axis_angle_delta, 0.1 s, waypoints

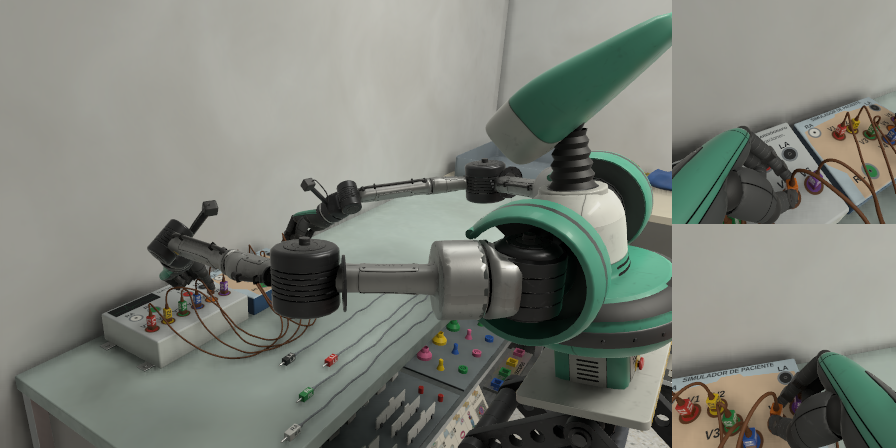R 731 -70 886, 29 50 -82, 86 -50 0, 2, tips 15 34 125, 16 57 126, 7 45 63, -10 43 56, -22 42 51. L 712 206 902, -14 -57 -81, -98 17 5, 0, tips 14 -36 125, 17 -59 126, 6 -45 62, -10 -43 56, -22 -41 51. Base. Camera -114 914 1419, 54 -77 -34, -82 -58 2

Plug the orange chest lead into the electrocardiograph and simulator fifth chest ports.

right position: 0.0 0.0 -0.4; rotation: 0.96 -0.22 -0.16 0.4; gripper: 0.0; thumb: 0.1 1.3 -0.4; index: 0.2 -1.2 -0.4; middle: 0.0 0.0 0.1; ring: 0.0 0.0 -0.1; little: 0.1 -0.1 0.1
left position: 0.0 0.0 -0.2; rotation: -0.04 -1.00 0.02 0.3; gripper: 0.0; thumb: 0.2 -1.4 -0.4; index: 0.1 1.3 -0.5; middle: 0.0 0.1 0.0; ring: 0.0 0.1 0.0; little: 0.0 0.0 0.1
base: 0.0 -0.1 0.0
